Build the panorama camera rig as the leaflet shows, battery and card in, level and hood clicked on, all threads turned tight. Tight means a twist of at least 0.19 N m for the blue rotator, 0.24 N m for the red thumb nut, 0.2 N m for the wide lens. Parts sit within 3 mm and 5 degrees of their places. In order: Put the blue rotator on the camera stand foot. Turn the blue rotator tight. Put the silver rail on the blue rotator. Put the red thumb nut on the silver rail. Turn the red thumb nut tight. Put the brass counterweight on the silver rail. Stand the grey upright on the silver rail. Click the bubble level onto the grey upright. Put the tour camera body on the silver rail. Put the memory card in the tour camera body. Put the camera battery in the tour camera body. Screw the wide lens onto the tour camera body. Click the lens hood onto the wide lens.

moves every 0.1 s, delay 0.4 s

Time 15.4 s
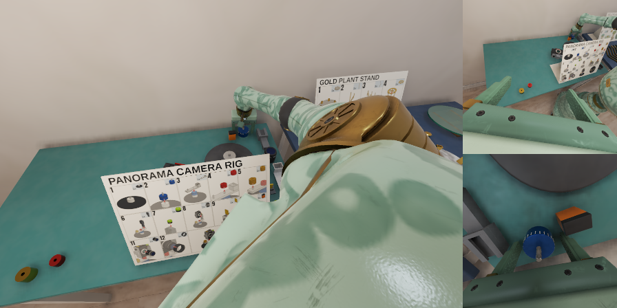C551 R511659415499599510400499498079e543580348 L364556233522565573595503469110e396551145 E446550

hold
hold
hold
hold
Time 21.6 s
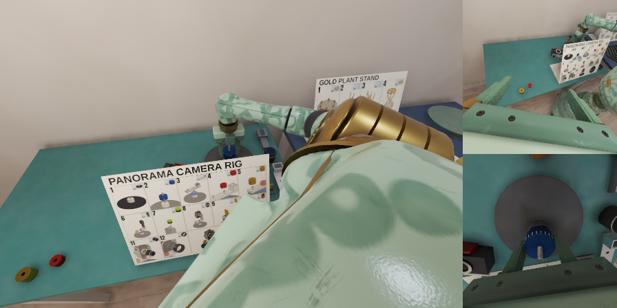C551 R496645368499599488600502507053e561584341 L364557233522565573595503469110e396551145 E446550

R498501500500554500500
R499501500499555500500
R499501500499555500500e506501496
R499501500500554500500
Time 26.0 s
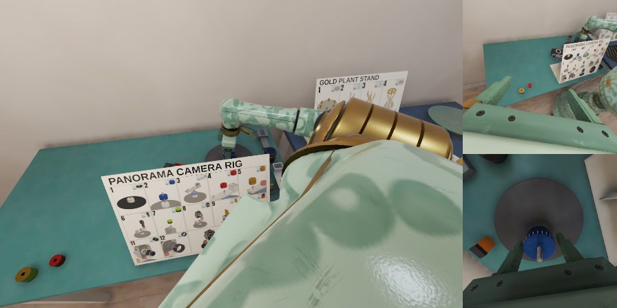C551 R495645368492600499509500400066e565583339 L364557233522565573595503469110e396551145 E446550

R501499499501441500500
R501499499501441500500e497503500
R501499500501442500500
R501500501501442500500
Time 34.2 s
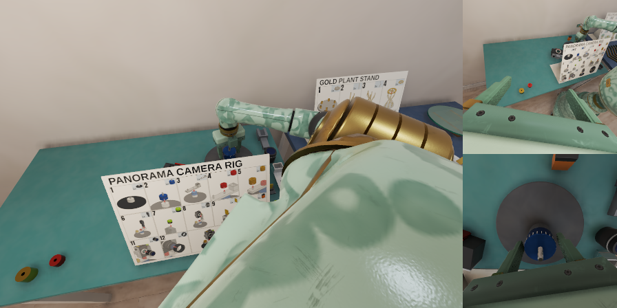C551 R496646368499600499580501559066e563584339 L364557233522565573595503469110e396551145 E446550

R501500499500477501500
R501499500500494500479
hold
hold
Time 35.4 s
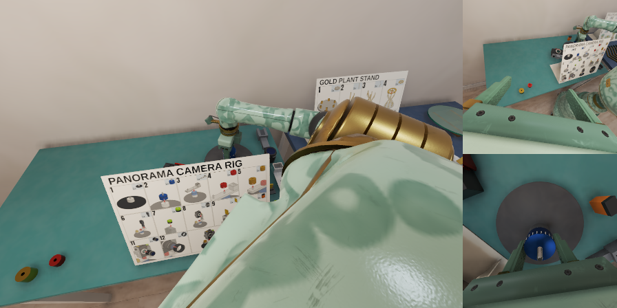C551 R496645369499600499548501588053e563584339 L364556233522565573595503469110e396551145 E446550

R500500500500556500500
R499500500500556499500
R499500500500555499500e499502499
R500500500500555499500
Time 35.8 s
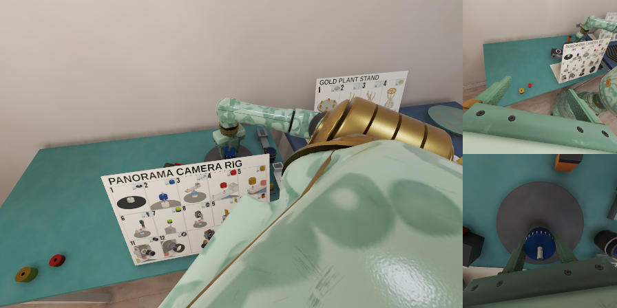C551 R496646369498600499596502527053e563585339 L364557233522565573595503469110e396551145 E446550

R500500500500555499500
R500500500500555499500e499501500
R500500500500555499500
R499500500500555499500
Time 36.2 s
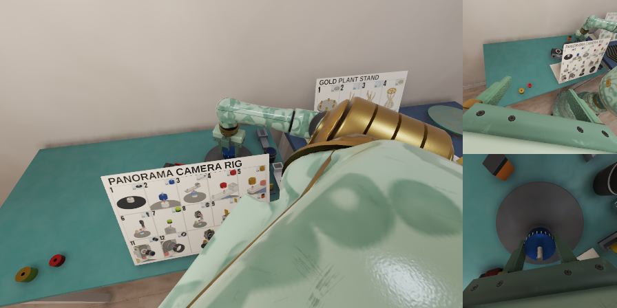C551 R496646368498600499586501450053e563584339 L364557233522565573595503469110e396551145 E446550

R499500500499555500500e498501500
R499500500499556500500
R500500500500556500500
R499500500500555500500e500501499
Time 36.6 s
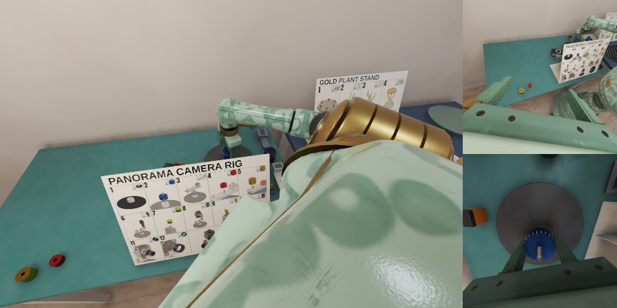C551 R496646369499600500524500403053e563584339 L364556233522565573595503469110e396551145 E446550

R499500500500555500500
R499500500500555500500
R499500500500555500500
R500500500500555500500e500502499
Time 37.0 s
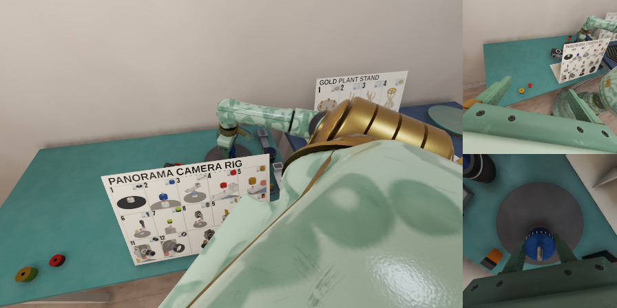C551 R496646369499600500447499415053e563584339 L364557233522565573595503469110e396551145 E446550

R500500500500556500500
R499500500500556500500
R499500500500555500500
R499500500500555500500e499502499
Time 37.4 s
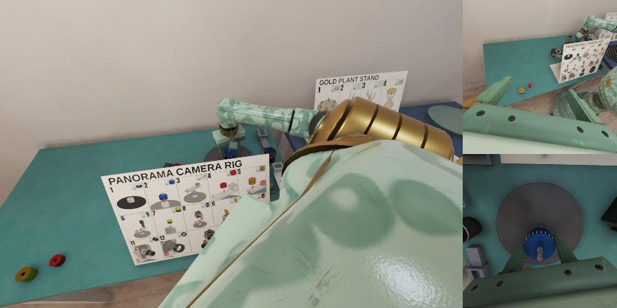C551 R496646369499600499402499478053e563584339 L364557233522565573595503469110e396551145 E446550

R499500500500555499500
R500500500500543499500
R500500500500522500500
hold
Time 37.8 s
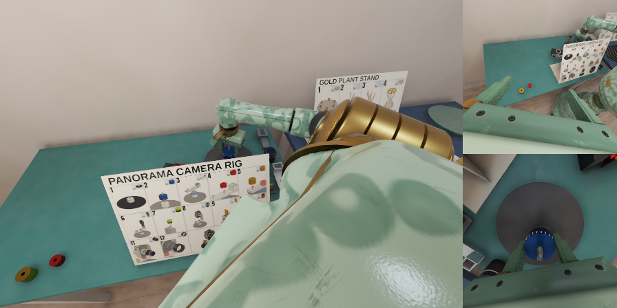C551 R496646369498600499417499555053e563584339 L364556233522565573595503469110e396551145 E446550

R499500500500501500500
hold
hold
R499500500500500500513
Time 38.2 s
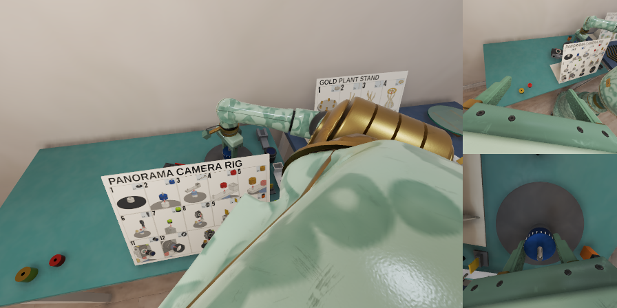C551 R496646369498600500444499583053e563584339 L364557233522565573595503469110e396551145 E446550

hold
R500500500
hold
R501499499500487500500
R500499499500464500500e499502499
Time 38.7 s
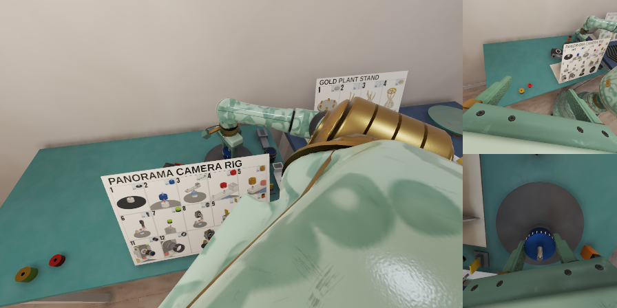C551 R495646369498600500445499583066e563584339 L364556233522565573595503469110e396551145 E446550

R500500500500448500500
R501500500500443500500
R501499500500442500500e500500500
R500499500500441500500
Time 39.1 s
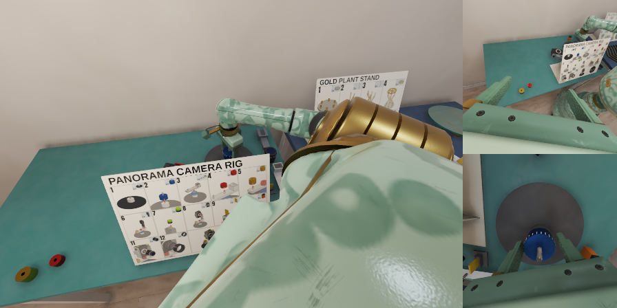C551 R495646368498600500434499575066e563584339 L364556233522565573595503469110e396551145 E446550

R500500500500441500500
R500500500500441500500e499501499
R500500500500442500500
R501500500500442500500
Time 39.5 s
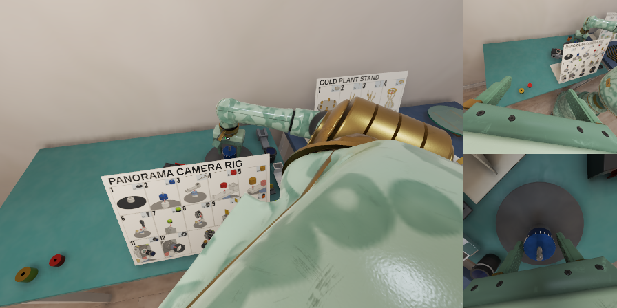C551 R496646368499600500400499503066e563584339 L364556233522565573595503469110e396551145 E446550

R501500500500441500500e500501500
R500499500500441500500
R500500499500442500500
R500499500500442500500e500500499
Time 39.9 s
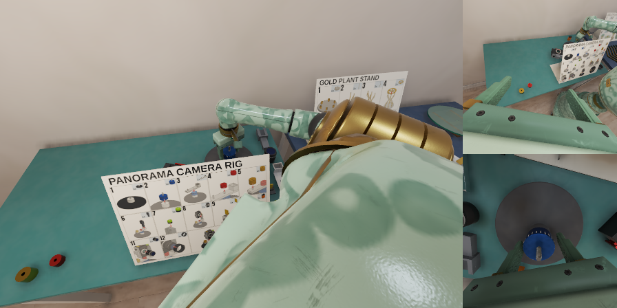C551 R495646368499600500432499427066e563584339 L364557233522565573595503469110e396551145 E446550

R500500500500442500500
R500500500500442500500
R501500500500441500500e500501500
R501499500500441500500
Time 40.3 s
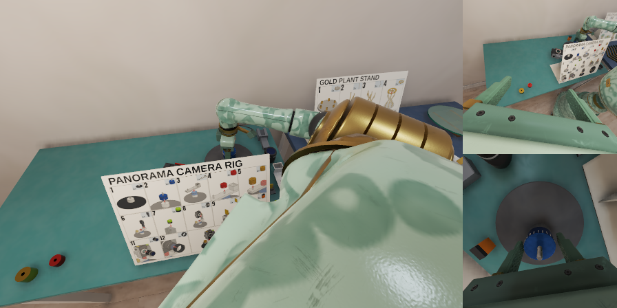C551 R496646368499600500510500400066e563584339 L364557233522565573595503469110e396551145 E446550

R500499499500441501500
R500499500500442501500e500501499
R500500500500442500500
R500500500500442500500
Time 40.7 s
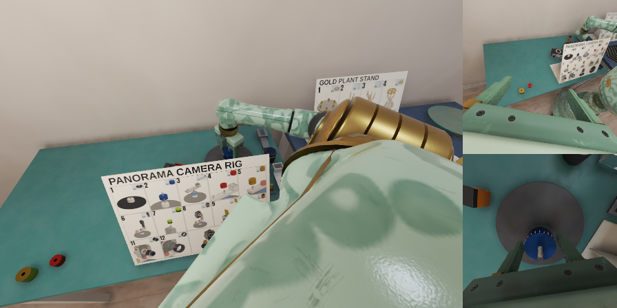C551 R496646368499600499581501441066e563585339 L364557233522565573595503469110e396551145 E446550

R500500500500441500500e500500500
R501500500500441500500
R501500499500442500500e500501499
R500499500500442501500
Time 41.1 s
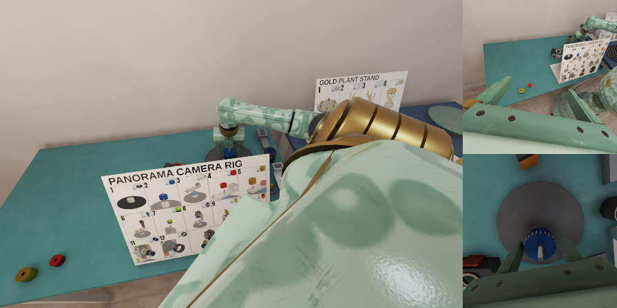C551 R495646368499600500598501521066e562585339 L364557233522565573595503469110e396551145 E446550

R500499500499454501500
R501500500500477500500
R500500500500494500479
hold
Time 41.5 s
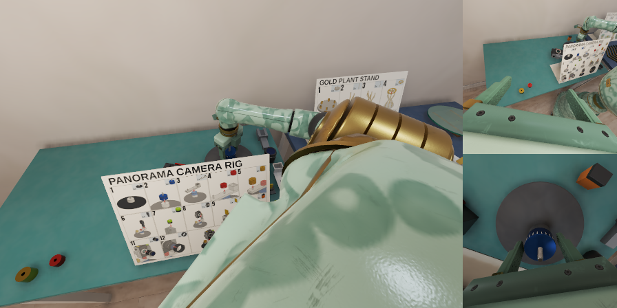C551 R495646368499600500549501587066e563585339 L364557233522565573595503469110e396551145 E446550

hold
R500499500500500500500
R500499500500513500500e500503498
R500499500500535500500
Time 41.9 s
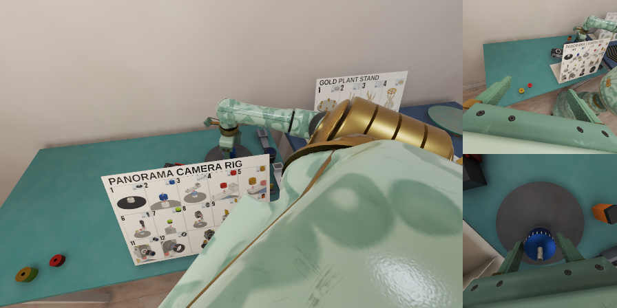C551 R495646369499600499519501598053e563584339 L364557233522565573595503469110e396551145 E446550

R500499499500552500500
R500499499500558500500
R500499499500558500500e500501499
R500499499500558499500
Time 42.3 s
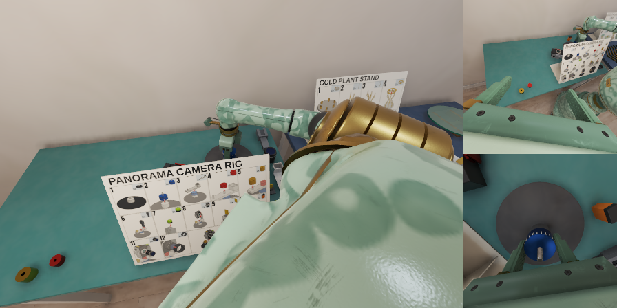C551 R496646368499600499532501595053e563585339 L364557233522565573595503469110e396551145 E446550

R500499499500558499500
R500499499500559499500
R500499499500559499500e499502499
R500499499500559499500
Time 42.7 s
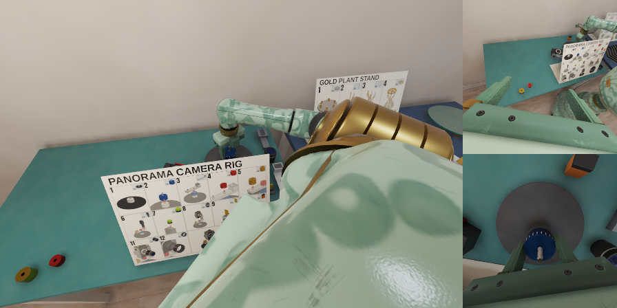C551 R496646368498600499591502541053e563585339 L364557233522565573595503469110e396551145 E446550

R499499499500558499500
R499499499500558499500
R499499499499558499500e498501500
R499499499499559500500
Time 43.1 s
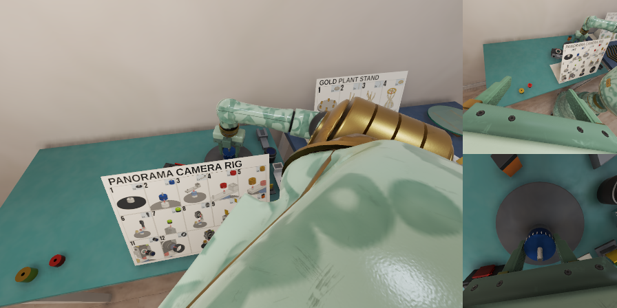C551 R496646369498600500591502458053e563585339 L364557233522565573595503469110e396551145 E446550

R499499499499559500500
R499499499499558500500e499501500
R499499500499558500500
R499499500499559500500
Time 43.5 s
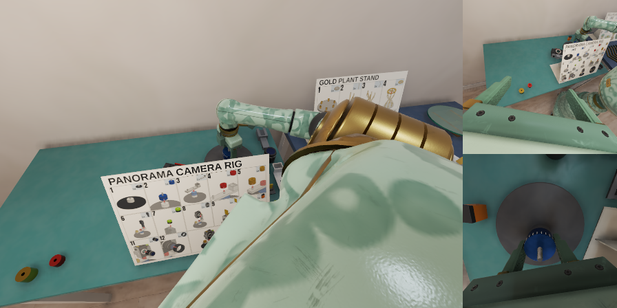C551 R496646369499600500530501404053e563585339 L364557233522565573595503469110e396551145 E446550

R499499500500559500500
R499499500500558500500e499502499
R499499500500558500500
R499499500500559500500
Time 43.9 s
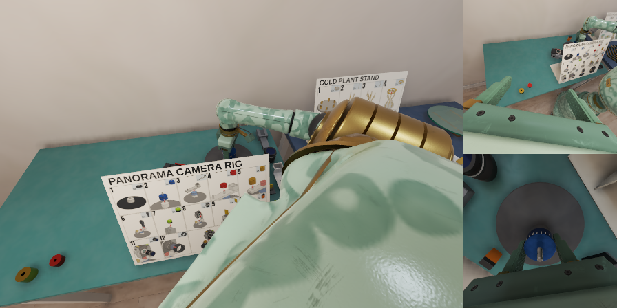C551 R496646368499600500448499414053e563585339 L364557233522565573595503469110e396551145 E446550

R499499500501559500500
R499499500501559500500e500501499
R500499500500558500500
R500499500500558500500
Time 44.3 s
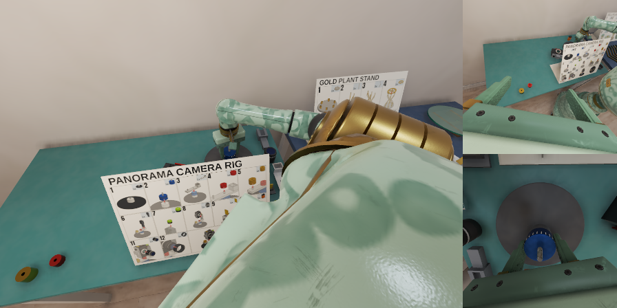C551 R496646368499600499402499482053e562585339 L364557233522565573595503469110e396551145 E446550

R500499500500546500500
R500499500500524500500
hold
hold
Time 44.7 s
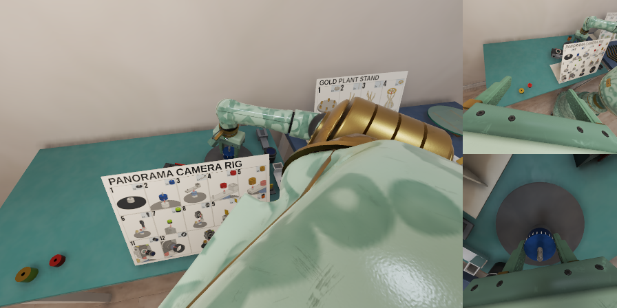C551 R496647368498600499421499562053e563585339 L364557233522565573595503469110e396551145 E446550

hold
R500499500500500500513
hold
hold
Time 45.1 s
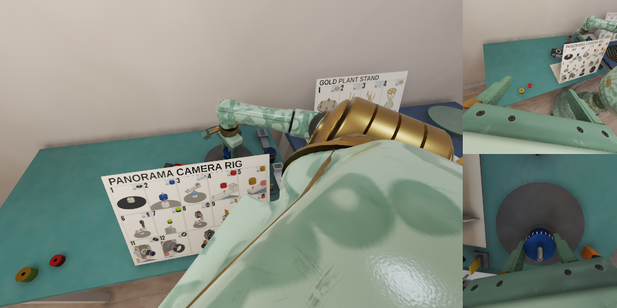C551 R495647368498600499445500583053e563584339 L364557233522565573595503469110e396551145 E446550

hold
R500500500500487500500e499503498
R500500500500465500500
R501500500500448500500
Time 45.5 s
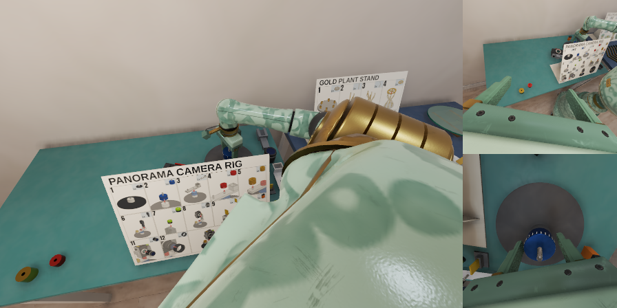C551 R495646368498600499445500583066e563584339 L364557233522565573595503469110e396551145 E446550

R501500500500442500500e500501500
R500500500500441500500
R500500499500441500500
R500499500500442500500e500500500
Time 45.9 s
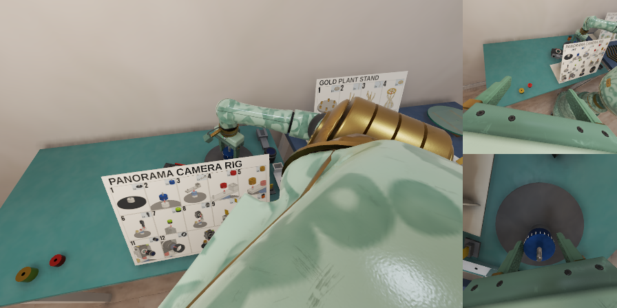C551 R495647369498600499415499553066e563585339 L364557233522565573595503469110e396551145 E446550

R501499500500442500500
R501500499500442500500
R500500500500442500500e500501499
R500500500500441500500
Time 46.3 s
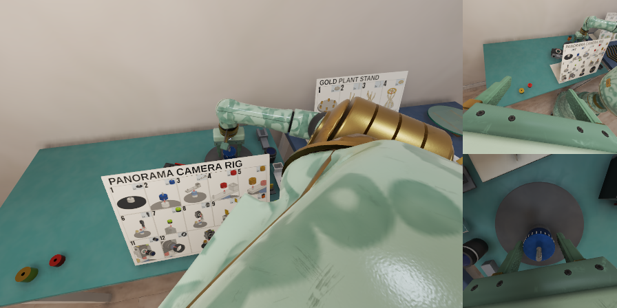C551 R495646369499600499404499471066e562585339 L364557233522565573595503469110e396551145 E446550

R500500500500441500500
R500499500500442500500e500501499
R501499500500442500500
R501500499499441500500
